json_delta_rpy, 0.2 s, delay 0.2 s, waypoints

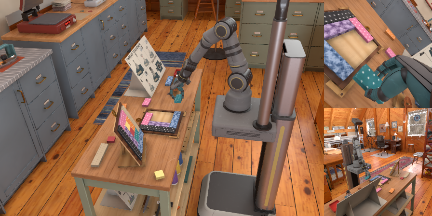R 398 -100 870, -19 0 -98, 98 1 -19, 34, tips 13 13 104, 18 60 105, 3 60 106. Base. Camera 103 1377 1796, 22 -81 -55, -97 -23 -5

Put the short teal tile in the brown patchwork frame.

{"arm": {"position": {"x": 38.0, "y": 101.3, "z": -10.0}, "rotation": {"roll": 0.2, "pitch": 0.4, "yaw": 0.0}, "grip": 0.26, "thumb": {"thumb_x": 0.8, "thumb_y": 15.5, "thumb_z": -1.7}, "index": {"index_x": 0.3, "index_y": -8.8, "index_z": -1.9}, "middle": {"middle_x": 0.2, "middle_y": -5.6, "middle_z": -1.4}}, "base": {"forward": 0.1, "left": -0.9, "turn_left": 0.0}}
